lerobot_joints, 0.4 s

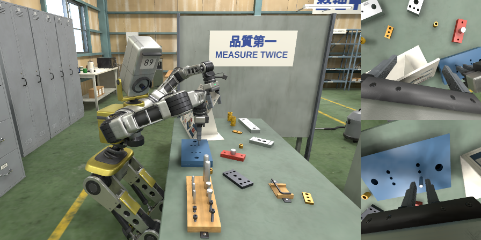R joints 115 4 -98 95 -66 83 -105, 356 60 79, 1 0 -100, -22 98 0, 22. L joints 148 57 -119 108 -64 87 28, 415 253 209, 28 -9 -95, -30 -96 1, 110. Torso joints 239. Base. Camera 514 -1013 509, -22 93 -30, 97 23 0
{"right_j1.pos": 114.9, "right_j2.pos": 4.4, "right_j3.pos": -97.8, "right_j4.pos": 94.9, "right_j5.pos": -66.0, "right_j6.pos": 82.8, "right_j7.pos": -105.4, "right_grip.pos": 20, "left_j1.pos": 148.3, "left_j2.pos": 57.1, "left_j3.pos": -119.2, "left_j4.pos": 107.6, "left_j5.pos": -63.7, "left_j6.pos": 86.8, "left_j7.pos": 28.4, "left_grip.pos": 100, "t1.pos": 238.6, "forward.pos": 0.0, "left.pos": 0.0, "turn_left.pos": 0.0}

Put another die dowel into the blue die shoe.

{"right_j1.pos": 117.1, "right_j2.pos": 9.4, "right_j3.pos": -95.4, "right_j4.pos": 97.0, "right_j5.pos": -63.9, "right_j6.pos": 86.4, "right_j7.pos": -107.1, "right_grip.pos": 20, "left_j1.pos": 148.3, "left_j2.pos": 57.1, "left_j3.pos": -119.2, "left_j4.pos": 107.6, "left_j5.pos": -63.7, "left_j6.pos": 86.8, "left_j7.pos": 28.4, "left_grip.pos": 100, "t1.pos": 238.6, "forward.pos": -0.3, "left.pos": 0.0, "turn_left.pos": 0.0}
